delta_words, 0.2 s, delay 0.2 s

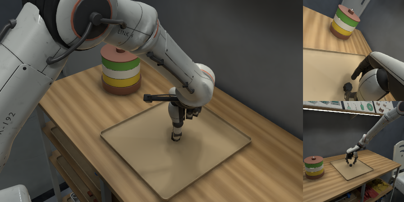R 99 708 776, 1 100 -1, 1 1 100, 24, tips 22 35 176, 22 97 178, 9 62 106, -14 57 94, -30 56 84. Camera 1499, 2 61 79, 100 -3 0

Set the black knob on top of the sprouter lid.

R right 1 down 22 tipaway 0 close 9t500506500i500491500m500500500r501500500l500500499
